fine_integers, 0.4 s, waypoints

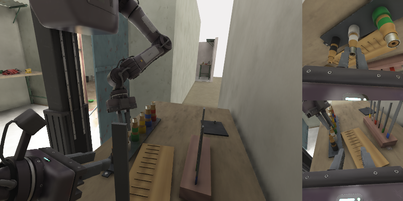R 304 -294 162, 16 91 -37, 98 -18 0, 38. L 230 -41 106, 31 -26 -91, 64 77 0, 15. Base. Camera 505 -513 379, -33 90 -28, 94 34 2
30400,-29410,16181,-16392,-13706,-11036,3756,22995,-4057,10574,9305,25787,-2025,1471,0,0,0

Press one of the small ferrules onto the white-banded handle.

30518,-29478,16123,-16399,-13698,-11023,3756,23009,-3889,9577,9414,25912,-1985,0,-2,-4,-2
